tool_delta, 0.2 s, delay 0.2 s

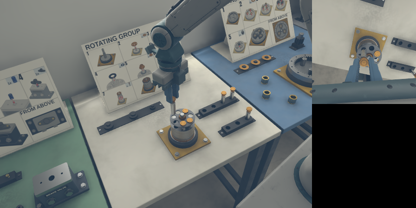R 2 540 589, 1 100 -1, 69 0 72, 20. Camera 746, -7 69 72, 100 10 0

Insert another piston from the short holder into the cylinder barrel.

R500500511500500500480
